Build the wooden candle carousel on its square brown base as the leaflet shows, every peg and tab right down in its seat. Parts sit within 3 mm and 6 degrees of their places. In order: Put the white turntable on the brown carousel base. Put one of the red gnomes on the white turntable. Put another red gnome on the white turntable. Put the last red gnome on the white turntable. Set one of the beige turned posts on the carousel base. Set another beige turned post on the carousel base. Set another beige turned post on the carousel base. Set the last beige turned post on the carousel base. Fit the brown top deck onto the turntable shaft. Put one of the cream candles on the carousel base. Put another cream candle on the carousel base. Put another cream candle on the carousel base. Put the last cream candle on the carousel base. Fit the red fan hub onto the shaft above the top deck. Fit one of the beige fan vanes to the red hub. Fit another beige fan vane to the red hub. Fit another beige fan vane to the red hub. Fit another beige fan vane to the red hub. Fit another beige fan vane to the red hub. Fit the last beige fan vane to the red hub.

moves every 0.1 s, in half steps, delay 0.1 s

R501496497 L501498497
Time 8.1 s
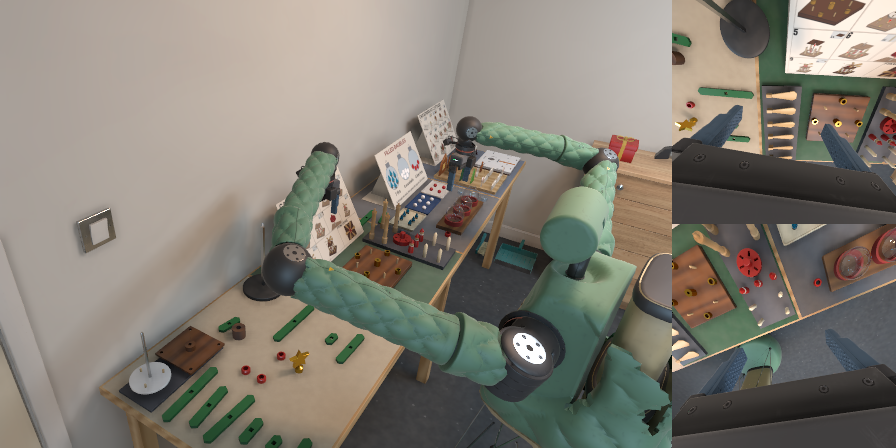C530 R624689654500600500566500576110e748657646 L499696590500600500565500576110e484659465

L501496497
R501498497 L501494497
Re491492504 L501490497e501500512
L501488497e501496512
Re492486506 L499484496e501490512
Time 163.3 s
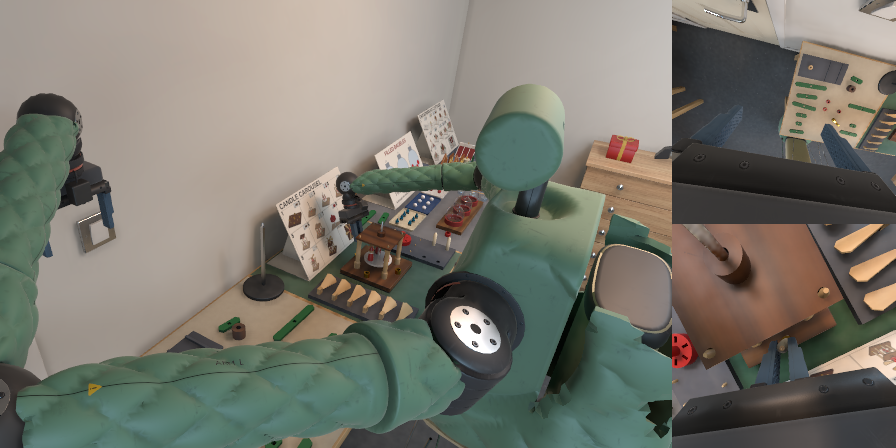C530 R535741629526593473428500431012e638656605 L390624433500600500552500586110e429598315

R500514500
R502510499
R501510497
R501510497
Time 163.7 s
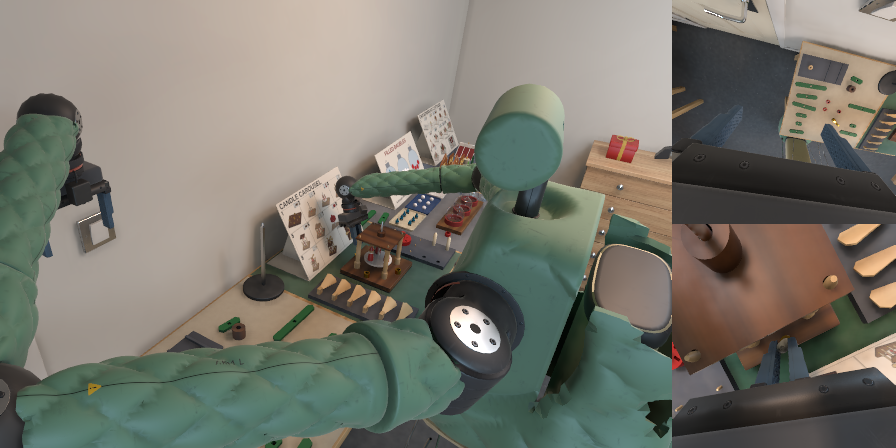C530 R535745629526593473428500431012e637658605 L390624433500600500552500586110e429598315

R501510497
R501512497
R501512497
hold
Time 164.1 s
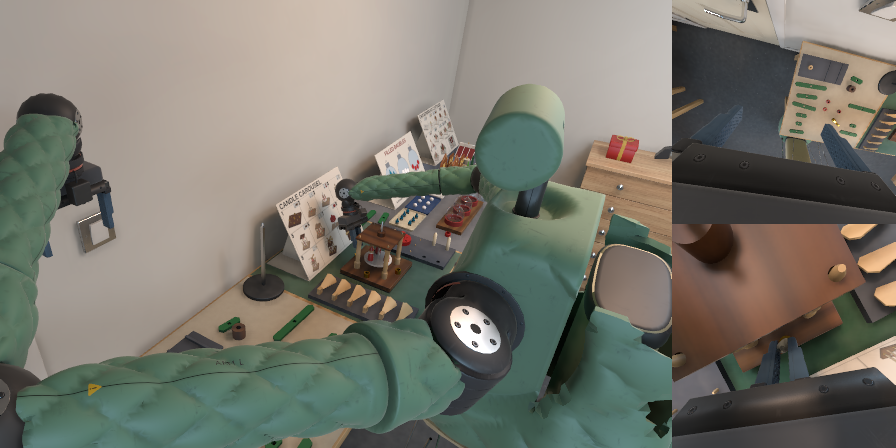C530 R535748629526593473428500431012e636658605 L390624433500600500552500586110e429598315

R501500497
hold
hold
R501498497500500500510
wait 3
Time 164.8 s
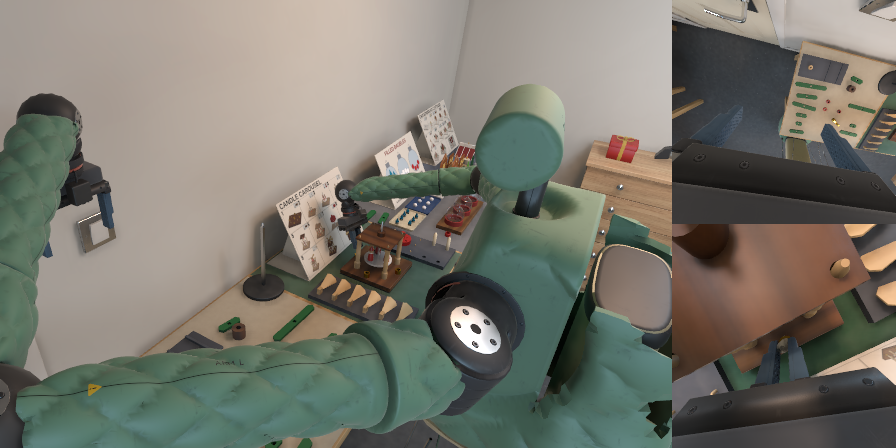C530 R535748629526593473428500430013e636659605 L390624433500600500552500586110e429598315

hold
hold
hold
hold
R501476497
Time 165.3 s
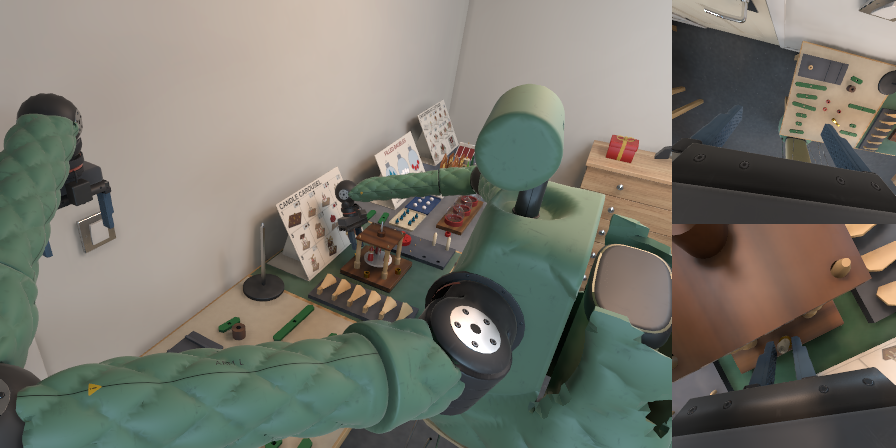C530 R535748629526593473428500431022e636659605 L390624433500600500552500586110e429598315

R501456497
R502440499
R503436498
R502424499
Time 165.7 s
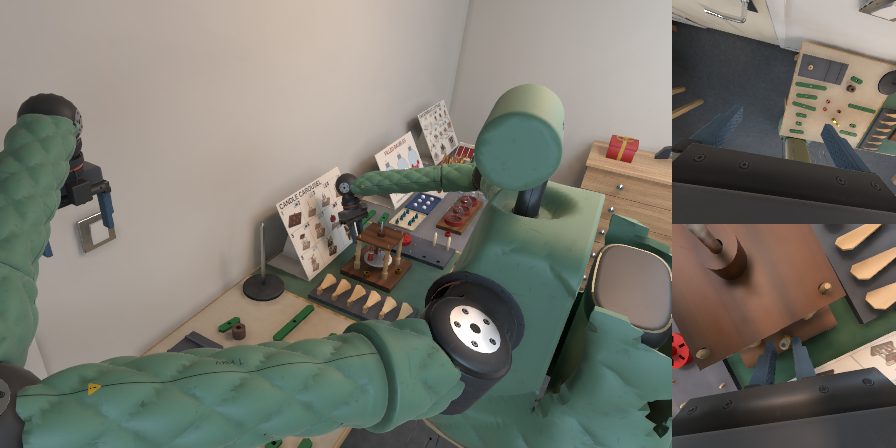C530 R535738629526593473428500431022e638655605 L390624433500600500552500586110e429598315

R501410497
R501406497
R506414498501500502508e499474506
R525434507503500505500
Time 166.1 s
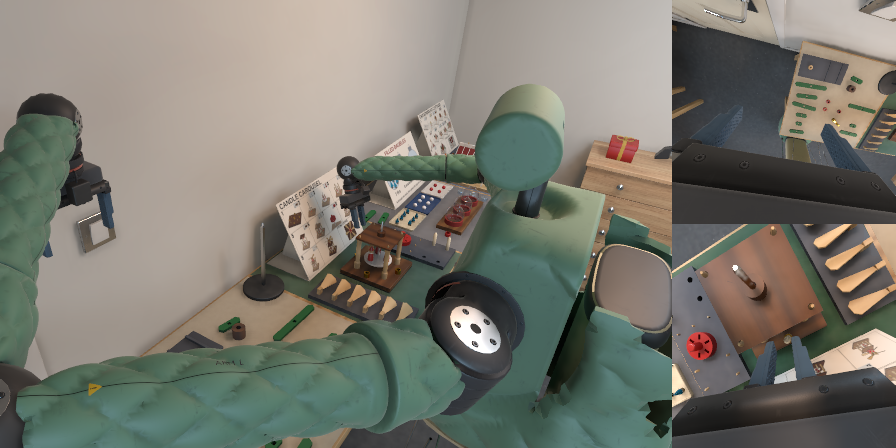C530 R535723629526593473428500431022e640651605 L390624433500600500552500586110e429598315

R549454517507500507500
R579478526510500510500
R599492534515500514500
R609502539516500516500
